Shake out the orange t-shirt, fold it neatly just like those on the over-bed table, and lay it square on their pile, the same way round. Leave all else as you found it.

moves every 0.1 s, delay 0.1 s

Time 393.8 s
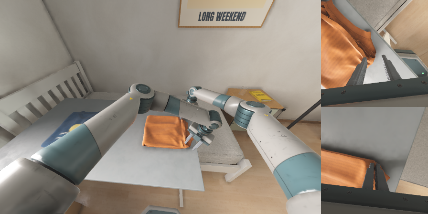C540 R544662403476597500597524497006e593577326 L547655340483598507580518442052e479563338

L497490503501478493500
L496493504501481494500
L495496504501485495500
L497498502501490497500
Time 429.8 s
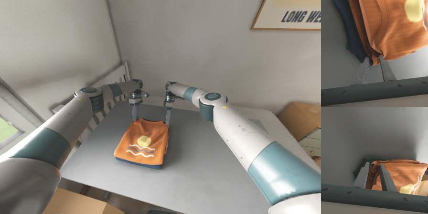C540 R514652381491591460484459410033e555570332 L454652391491591460476459412032e424569343

R502497499501500500500 L501497499501500499500
R502496501503500499500 L502495501502500499500
R502492504505500499504 L502492504505500499505
R503486506508500498500e513482503 L503486508508500498500
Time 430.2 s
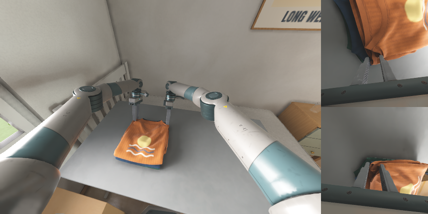C540 R515652382492592461484460410033e557569332 L454651391492592461475460412032e423568343

R503481508510500498505e518475502 L503481509511500498500
R503477505512500498500 L502477506512500498500
R502475501512500498500 L501475502512500498503
R501475496511500498500 L500475496511500497500
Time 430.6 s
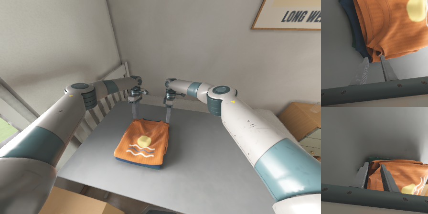C540 R515647384494596471483471406039e565560333 L454646394493595471474470408040e414563341

R499476492510500498500 L500475493510500497500
R498479490508500499500 L499480491508500498500
R499484490 L499484491
R500490493503500500500 L500490492503500499500
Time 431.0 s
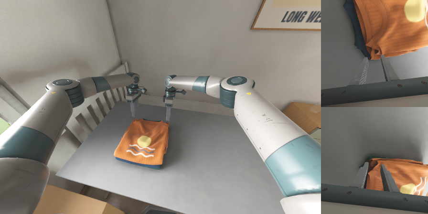C540 R515639382496598482483482403039e573551333 L454639393496598482474482405040e404558339

hold
R500498498
hold
hold
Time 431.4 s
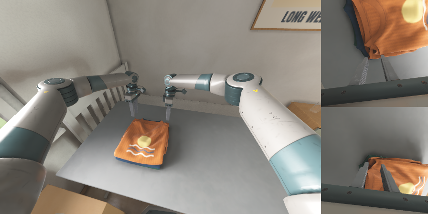C540 R515638382496599484483483403039e574550333 L454638391496599483474483405040e402557338

hold
R501499498
R501499498500500500497 L500499498500499500497
R499500495501502500500 L501500496501497500500
R498501492503504499491 L502501491503493500492
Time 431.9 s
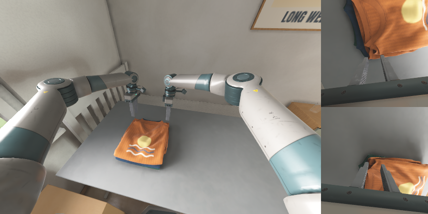C540 R515638382496599483483483403036e575550333 L454638391496599483474483405037e402557338

R495503486505507498500e505493499 L504503485505489500500
R494505482507509498492e508489498 L504505479508485500492e479499490
R492507478508510498500 L505507475509482500500e476497489
R491510477509511498494 L505510474509481500494
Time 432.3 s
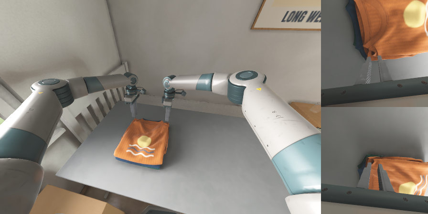C540 R513639377497599490474490404021e578546332 L455639386498599490488490401021e395556335

R492514477508510498500 L506513475508481499500
R493517480507509498500 L505518477507483499500
R495523485505507498500 L504523483505488499500
R497526490 L503527489503493500500
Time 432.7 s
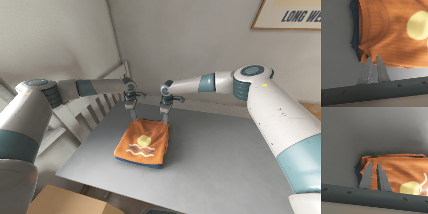C540 R510643372499600498465498406015e578544332 L456643380500600498505498400015e389557332

R499530495e492518503 L502529494502496500500
R500530497501501500500e492519503 L501529497
R501526499 L501526498
R501521498501500500497 L500520498500500500497
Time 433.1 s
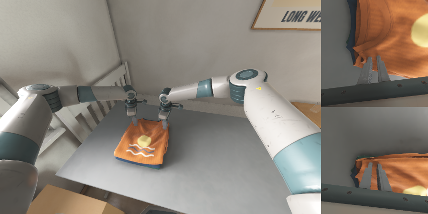C540 R509654370500600500462500407015e576549332 L457654378500600500510500401015e389562332

R501513499500500500496 L500513498500500500496
hold
R501510499499500500500
hold
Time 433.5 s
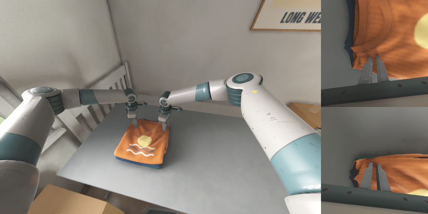C540 R509655372500600501462501407013e576551334 L456655380500600501510501401012e390564333

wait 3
R501508498 L500507499
R501504498 L500504499
R501502498 L500501499
R501501498 L500500498
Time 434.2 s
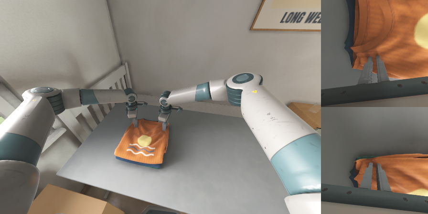C540 R509655371500600501462501408012e576550334 L457655380500600500510500401012e390563333

R501500499499500500508 L500500499500500500509
R502500500 L500499501
R502500501500499500514 L500499503500501500508
R503500503 L500499504
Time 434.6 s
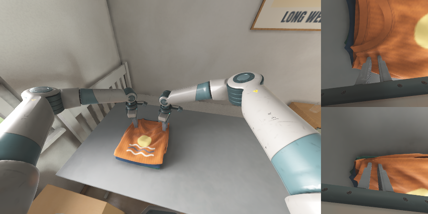C540 R509654371500600500462500408025e577550333 L457654379500600500511500401026e390563332

R503500503500500500507 L500499504500500500508
R504500504 L500499505
R503500504500500500506 L500499505500500500507
R504500504 L499499505
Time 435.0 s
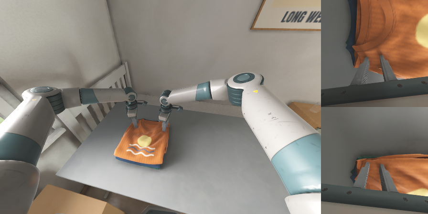C540 R510654372500600500462500407037e577550333 L456654380500600500510500401040e390563332

R503500504500500500506 L499499505500500500508
R503500504 L500499505
R503500503500500500506 L500499505500500500507
R503500503 L500500505
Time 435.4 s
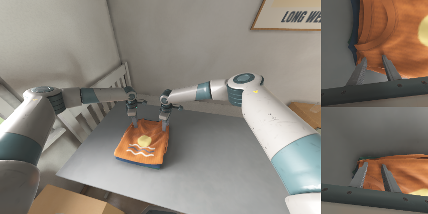C540 R511654373500600500462500407049e577551333 L456654382500600500510500401054e391563333

R503500503500500500506 L500499505501500500507
R503500504 L500499505
R503500503501500500506 L500499505501500501507
R503500504 L500499505
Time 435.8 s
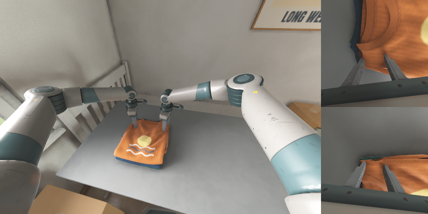C540 R511654375500600500462500407061e577551333 L456654384500600500510500401068e391563333

R502500503501500500505 L500500504500500500507
R503500504 L500499504500500500500
L500500503
L500499502500500500497
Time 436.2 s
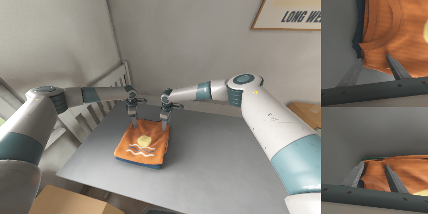C540 R512654376500600500462500407066e577552333 L456654385500600500510500401075e392563333

hold
hold
R501500500
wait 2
L501500500501500500503
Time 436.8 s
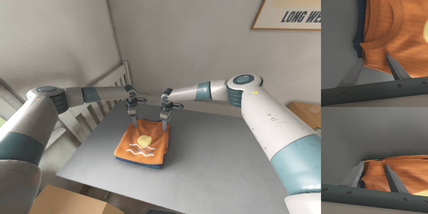C540 R512654376500600500462500407066e577552333 L456654386500600499510499401073e393563333

hold
hold
L501499499500500500497
hold
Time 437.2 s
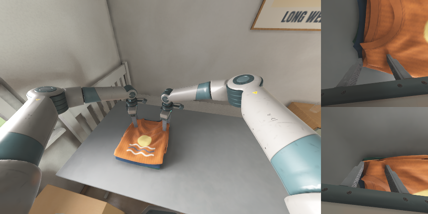C540 R512654376500600500462500407066e577552333 L456654386500600500510500401075e392563333

hold
hold
R501499500 L501498499
R501492500 L501492499501501501500
R501483499500499500497 L501483499501502501497
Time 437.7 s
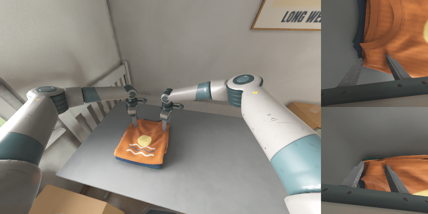C540 R512654376500600500462500407066e577552333 L456654386500600500510500401073e393563333

R499471496500498500496 L500471496501504501500
R497462491500496500494 L500463490500506500492
R492462480500495499500e502473497 L500464478500508500500
R488469469500494499495 L500469467500509500492
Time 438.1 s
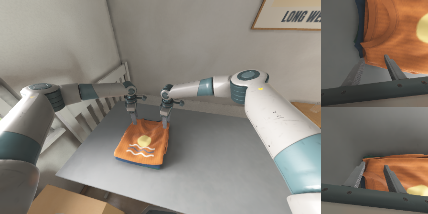C540 R511645374500600500465500406059e579545332 L456644383500600500505500400062e390558332

R484478459500495500500 L500478458500509500500
R482485454500495500493 L500484454500508500493e481490489
R481490452500495500500 L500490452499508500500e482493489
R480494452500495500493 L501494450499508500492e484495489
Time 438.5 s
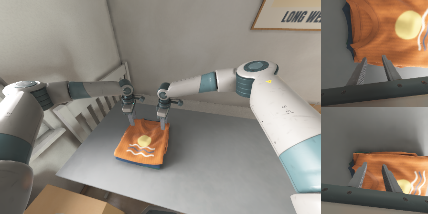C540 R506639361500600501470501404047e579539331 L455639371500600501496501400047e383555328

R480498452499495500500 L500499449499509500500e484499489
R480502452499495500493 L500502448499509500494
R480507452499495500500e484499502 L500507448499509500500
R480510454499496500497e483500502 L501510449499509500497
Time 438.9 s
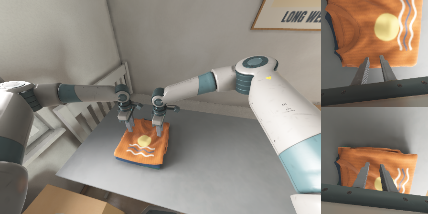C540 R498639345501600501476501403030e575536331 L455639353500600501485501401030e378554325

R483511460500497500500 L500512456499507500500
R487510469500497500500 L501510465500506500500
R493507480 L500507478
hold
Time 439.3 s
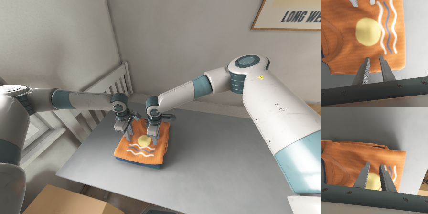C540 R494642337501600501479501402030e570536332 L455642343500600501479501402030e375556323

hold
hold
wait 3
R500499500
hold
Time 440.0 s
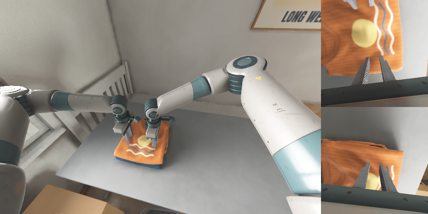C540 R494643336501600500479501402030e569537332 L455643342500600501478501402030e375557322

hold
R501500500
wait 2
R501499499
hold
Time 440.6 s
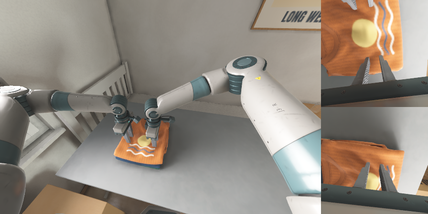C540 R494643336501600500479501402030e569537332 L455643342500600501478501402030e375557322

R500500499 L501500499
R500503499 L501502499
R501505499 L501505499
R501507499 L501507499
R501507499 L501507499
R501507499 L501507499
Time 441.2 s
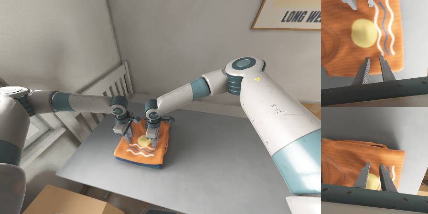C540 R494644336501600500479501402030e569538332 L455644342500600501478501402030e375558322

R501507499 L501507499
R501507499 L500507499
R500507499 L500507499
R500507499 L501507499
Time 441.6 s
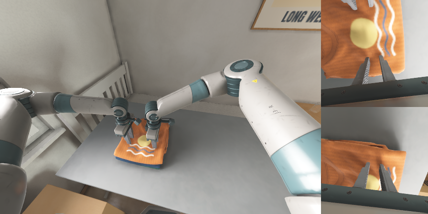C540 R494647336501600500479500402030e569540333 L455647342500600501478501402030e375559322

R500507499 L501507499
R501507499 L501507499
R501507499 L501507499
R501507499 L501507499
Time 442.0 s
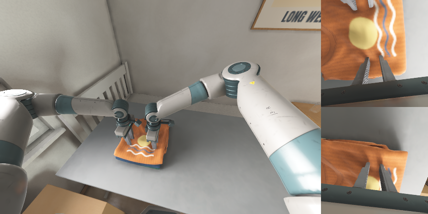C540 R494649336501600500479500402030e568542333 L455649342500600501478501402030e376561323

R501507499 L501507499
R501507499 L500507499
R501507499 L500507499
R501508499 L500507499
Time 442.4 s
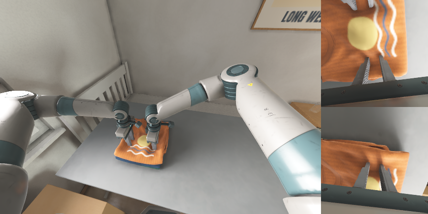C540 R494652336501600500479500402030e568544333 L455652342500600501478501402030e376562323

R501508499 L501508499
R501508498 L501508499e503502502
R501499499 L501498499e501499501
R501497499
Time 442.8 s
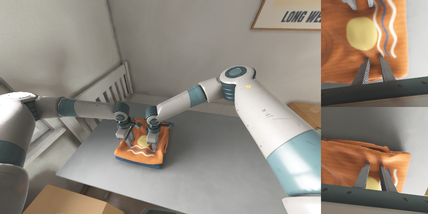C540 R494654336501600501479501402030e568545334 L455654343500600501478501402030e376563323

hold
hold
hold
hold
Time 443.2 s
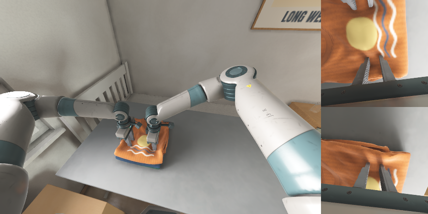C540 R494653336501600500479501402030e568544333 L455653343500600501478501402030e376562323

hold
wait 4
R500500498500500500506 L500500498500500500506
R500501497 L500500497
R500501495500500500507 L500500496500500500507
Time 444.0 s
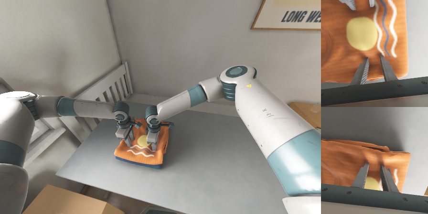C540 R494653336501600500479500402036e568544333 L455653342500600501478501402036e376562323

R500500494 L500500495
R499500493500500500507 L500500494500500500506
R499500493 L500500494
R499501493500500501507 L499499494500500500507
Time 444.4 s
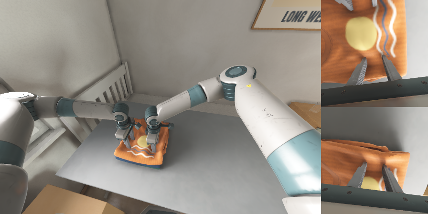C540 R493653335501600500479501402049e567544333 L455653341500600501478501402048e375563322

R499501494 L499500494
R500500494500500501506 L499500494500500501506
R499500493500500500500 L500500493
R499500493500500500507 L500499493500500500507
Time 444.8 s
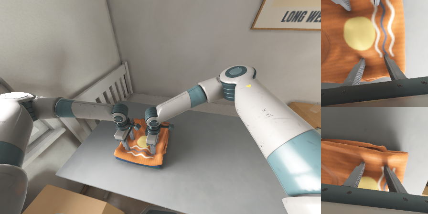C540 R493653333500600500479500402060e568544333 L454653340500600501478501402061e375563322

R499501493 L500500493
R499501494500500500507 L499500494500500500506
R499500494 L500500494
R500500494500500500507 L500500494500500500507
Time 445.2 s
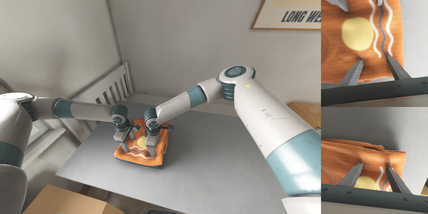C540 R493653331500600500479500402080e567545333 L454653338500600501478501402080e374563321

R500500494 L500500494
R500501494500500500506 L499500494500500500506
R499501493 L499499494
R500500493500500500507 L499500494500500501507
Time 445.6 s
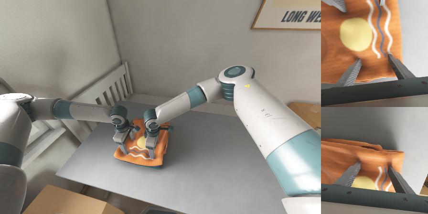C540 R492653330500600500479501402086e566545333 L454653336500600501478501402085e373563321

R500500493 L499500494
R500500494 L500500495
hold
hold
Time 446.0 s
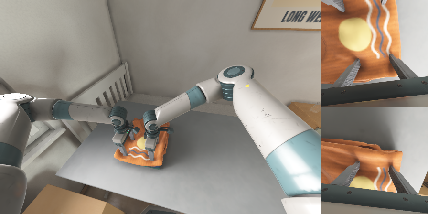C540 R492653329500600501479501402093e566544333 L453653335500600501479501402092e373563321

hold
hold
L501500498
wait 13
R500495499 L500495498499500500500
R500490499 L500490498
R501481499499500501500 L500482499499500499500
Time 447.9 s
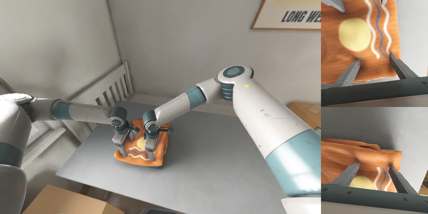C540 R492653328501600500479501402093e566544333 L453652335499600500478500402092e373563321

R501475499499500501497 L501475500499499499497
R503470500 L500470501
R505469499500500500492 L498469502500500500492
R509470499500500500500 L493470503500500500500
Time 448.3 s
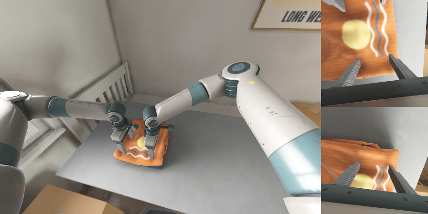C540 R492645328500600500479500402084e569539333 L453645335501600499479500402083e372559320

R513471500500500500496e515479495 L490472504500500500497
R514476500 L489476504
R513482499 L490481504
R509489499 L493488502
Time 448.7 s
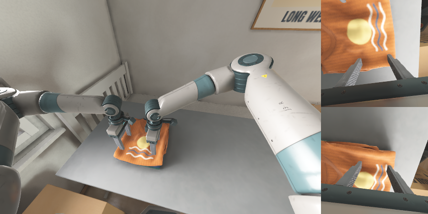C540 R496636329500600500479500402080e573533331 L450636337501600499479500402080e369555317

hold
L499497500
hold
hold
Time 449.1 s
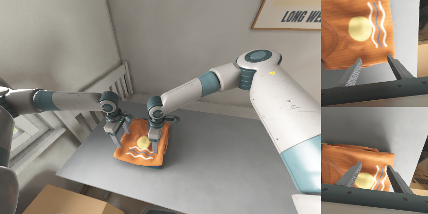C540 R497635329500600500479499402080e574532331 L449635337501600499479500402080e368554316

R502499506500501500503 L503499506500499500500
R503500514500502500506 L506500514499498500505
R505501526499504500500 L509502526499496501500e515498514
R507504536498506501503 L512504535498494501503
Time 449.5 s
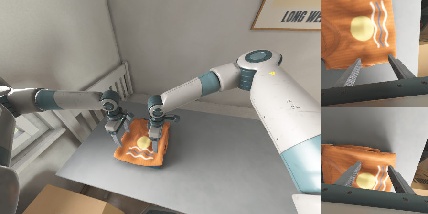C540 R498635332500600499477499403086e575533331 L450635341501600499481499402085e370554318

R508506541498507501500 L513506541498493501500
R508509543498508501503 L514508543498492501503
R508511542498508500500e500518503 L514511542499492501500
R507514542498508500500e498518503 L514514541499492501500
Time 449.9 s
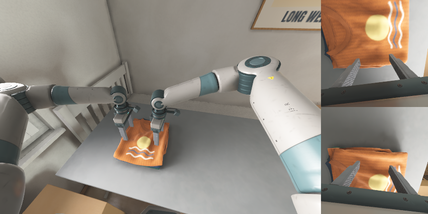C540 R500638345499600496470496405092e577538331 L454638354500600496489496401092e377555324

R507519539498508500500 L514519539499492501500
R507523536499508500503 L513523536499492501503
R506523529499507500500 L511523530499494500500
R505520522500505500500 L508519523500495500500
